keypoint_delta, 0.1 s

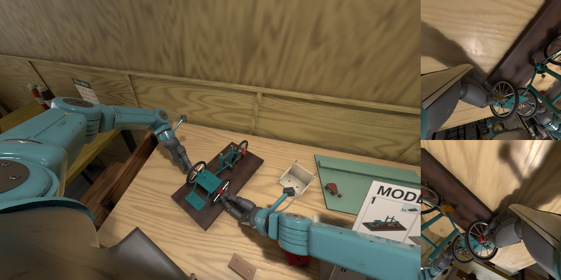R 50 517 268, -75 0 66, 0 100 0, 0, tips 13 43 123, 22 49 125, 5 50 124. L -70 516 375, 60 0 -80, 0 -100 0, 0, tips 13 -40 124, 17 -50 125, 6 -44 65. Base. Head 36 45. Camera 582, 0 70 71, 100 0 0

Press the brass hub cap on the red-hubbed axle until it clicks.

R486495508499496497498496498t503514495i499493497m500497498 L515500490496496497497496497t503493498i501507497m500500500
